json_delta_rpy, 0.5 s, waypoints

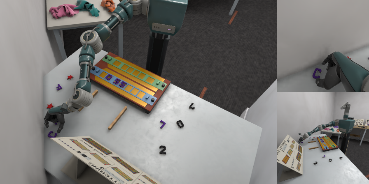R 766 -400 3, 61 -12 -78, -19 -98 0, 32, tips 15 14 124, 15 79 125, 6 43 74, -10 40 66, -21 39 59. Base. Camera 1121 36 886, -60 -8 -79, -21 98 6

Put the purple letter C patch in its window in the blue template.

{"arm": {"position": {"x": 15.4, "y": -0.6, "z": -15.4}, "rotation": {"roll": -0.1, "pitch": 0.1, "yaw": 0.1}, "grip": 0.34, "thumb": {"thumb_x": 0.1, "thumb_y": 0.5, "thumb_z": 0.0}, "index": {"index_x": 0.0, "index_y": 0.3, "index_z": 0.0}, "middle": {"middle_x": 0.0, "middle_y": 0.2, "middle_z": -0.8}, "little": {"little_x": 0.2, "little_y": 0.2, "little_z": -0.4}}, "base": {"forward": 0.1, "left": 0.1, "turn_left": 0.0}}
